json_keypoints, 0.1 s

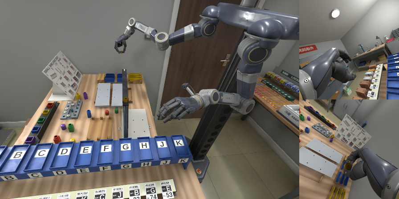R 628 -463 1170, -6 2 -100, 100 -5 -6, 20, tips 15 28 124, 24 63 125, 6 63 125, -10 41 57, -20 38 57. L 490 370 1222, 75 26 -61, -52 -34 -78, 44, tips 15 -17 125, 23 -76 125, 7 -76 125, -10 -40 66, -21 -39 60. Base. Camera 653 741 1610, -20 -77 -61, -98 18 10
{"right": {"points": [634.9, -465.2, 1289.4, 608.0, -462.3, 1170.8, 647.7, -464.3, 1168.5], "thumb": [15.3, 28.4, 124.3], "index": [24.0, 62.9, 124.9], "middle": [5.7, 63.3, 124.8], "ring": [-9.6, 41.1, 57.3], "little": [-20.2, 37.7, 56.7]}, "left": {"points": [399.7, 338.8, 1295.6, 472.9, 359.1, 1197.5, 506.2, 380.4, 1247.3], "thumb": [15.0, -17.3, 124.5], "index": [23.3, -75.6, 124.9], "middle": [6.8, -76.0, 124.8], "ring": [-9.6, -40.3, 66.2], "little": [-21.3, -39.3, 59.7]}, "base": [0.0, 0.0, 0.000]}

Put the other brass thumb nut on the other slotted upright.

{"right": {"points": [634.9, -464.1, 1290.0, 615.5, -461.7, 1171.0, 640.2, -462.9, 1169.5], "thumb": [16.4, 44.4, 120.0], "index": [22.7, 55.2, 122.4], "middle": [5.5, 55.8, 121.9], "ring": [-9.7, 41.2, 56.8], "little": [-19.6, 37.7, 57.1]}, "left": {"points": [399.5, 339.5, 1295.4, 472.7, 360.0, 1197.2, 506.0, 381.3, 1247.1], "thumb": [15.2, -17.2, 123.7], "index": [23.3, -75.8, 124.9], "middle": [6.8, -76.2, 124.9], "ring": [-9.7, -40.4, 66.3], "little": [-21.0, -39.5, 59.9]}, "base": [-20.0, 25.0, -0.023]}
